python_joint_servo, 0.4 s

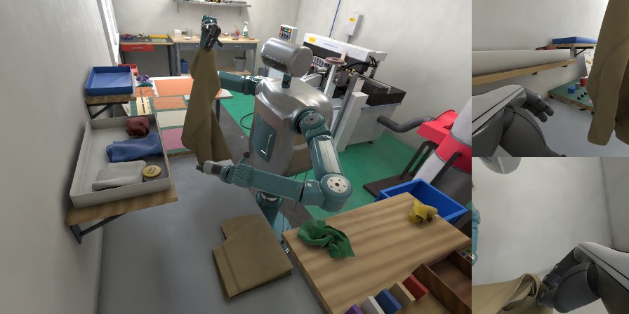R joints 94 33 -17 106 103 -74 -22, 390 -100 671, 52 62 -59, -21 76 62, 0, tips 15 36 125, 21 50 126, 4 51 126. L joints 64 69 -67 113 116 -35 4, 443 159 262, -21 -66 -72, -86 47 -18, 70, tips 15 -5 125, 21 -89 125, 4 -89 125. Torso joints 347. Base. Camera 667 834 860, -35 -73 -59, -92 38 7
right.servo_j([1.637, 0.581, -0.301, 1.852, 1.793, -1.297, -0.382])
right.gripper.move(0.000)
right.move_thumb(0.015, 0.036, 0.125)
right.move_index(0.021, 0.050, 0.126)
right.move_middle(0.004, 0.051, 0.126)
left.servo_j([1.125, 1.198, -1.165, 1.974, 2.030, -0.617, 0.071])
left.gripper.move(0.070)
left.move_thumb(0.015, -0.005, 0.125)
left.move_index(0.021, -0.089, 0.125)
left.move_middle(0.004, -0.089, 0.125)
torso.move(0.347)
base.move(0.000, 0.000, 0.000)

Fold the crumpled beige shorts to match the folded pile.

right.servo_j([1.659, 0.546, -0.288, 1.785, 1.869, -1.373, -0.572])
right.move_thumb(0.019, 0.072, 0.108)
right.move_index(0.019, 0.026, 0.113)
right.move_middle(0.005, 0.038, 0.119)
left.servo_j([1.009, 1.157, -1.086, 1.881, 2.282, -0.615, -0.031])
left.move_thumb(0.015, -0.004, 0.125)
left.move_index(0.021, -0.090, 0.125)
